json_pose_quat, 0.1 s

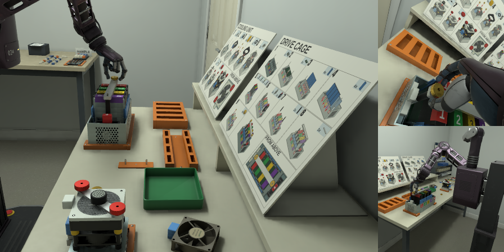R 456 19 175, 0 -1 -100, 97 -22 1, 34, tips 12 16 105, 20 63 106, 5 63 105, -8 34 55, -18 32 49. Base. Camera 585 -1165 458, 12 92 -37, 99 -11 6
{"arm": {"position": [0.456, 0.019, 0.175], "rotation": [0.004, 0.782, 0.623, -0.001], "gripper": 0.034, "thumb": [0.012, 0.016, 0.105], "index": [0.020, 0.063, 0.106], "middle": [0.005, 0.063, 0.105], "ring": [-0.008, 0.034, 0.055], "little": [-0.018, 0.032, 0.049]}, "base": [0.000, 0.000, 0.000]}

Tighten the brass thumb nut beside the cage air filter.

{"arm": {"rotation": [0.003, 0.783, 0.622, 0.000], "gripper": 0.031, "thumb": [0.012, 0.019, 0.105], "index": [0.020, 0.060, 0.106], "middle": [0.005, 0.061, 0.105]}}
